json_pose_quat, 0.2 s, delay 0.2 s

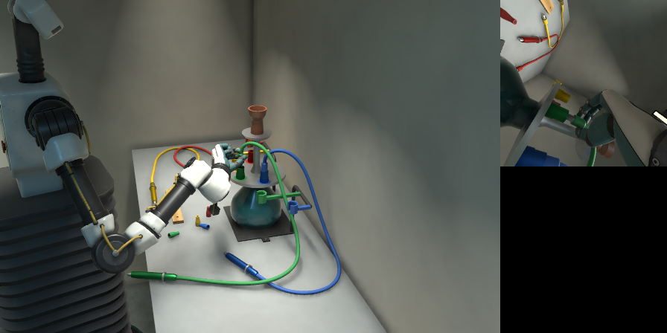R 539 -171 267, 97 25 -2, -25 96 13, 11, tips 14 32 125, 24 59 126, 5 58 125, -10 43 56, -22 42 50. Base. Camera -134 -1400 922, 45 78 -44, 87 -50 1
{"arm": {"position": [0.539, -0.171, 0.267], "rotation": [0.687, -0.044, 0.713, 0.136], "gripper": 0.011, "thumb": [0.014, 0.032, 0.125], "index": [0.024, 0.059, 0.126], "middle": [0.005, 0.058, 0.125], "ring": [-0.010, 0.043, 0.056], "little": [-0.022, 0.042, 0.050]}, "base": [0.000, 0.000, 0.000]}

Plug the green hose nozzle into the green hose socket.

{"arm": {"position": [0.540, -0.171, 0.273], "rotation": [0.686, -0.044, 0.714, 0.136], "gripper": 0.000, "thumb": [0.018, 0.063, 0.112], "index": [0.021, 0.043, 0.119], "middle": [0.005, 0.045, 0.118], "little": [-0.022, 0.042, 0.051]}}
